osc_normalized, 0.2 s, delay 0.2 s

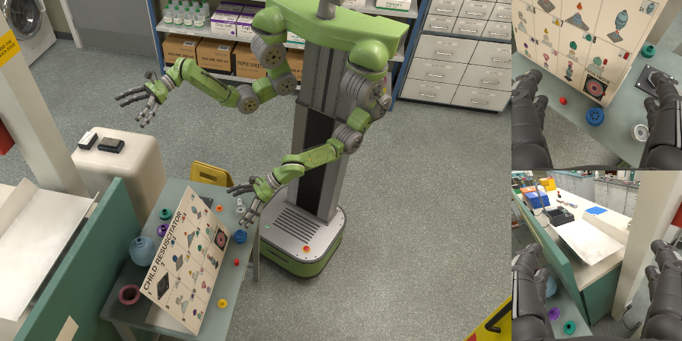R 588 -442 467, 93 -24 -28, -25 -97 0, 126, tips 18 -74 147, 18 74 147, -18 74 147, -18 -74 147. L 555 6 212, 65 -47 -60, -58 -81 0, 126, tips 18 74 147, 18 -74 147, -18 -74 147, -18 74 147. Base. Camera 1248 571 1392, -55 -39 -74, -58 81 0

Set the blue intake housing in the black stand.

[0.000, 0.000, -0.118, 0.000, 0.000, 0.000, -1.00, 0.000, 0.000, 0.000, 0.000, 0.000, 0.000, 0.000, 0.000, 0.000, 0.000, 0.000, 0.000, 0.002, 0.002, -0.115, 0.000, 0.000, 0.000, -1.00, 0.000, 0.000, 0.000, 0.000, 0.000, 0.000, 0.000, 0.000, 0.000, 0.000, 0.000, 0.000, 0.000, 0.000, 0.000]
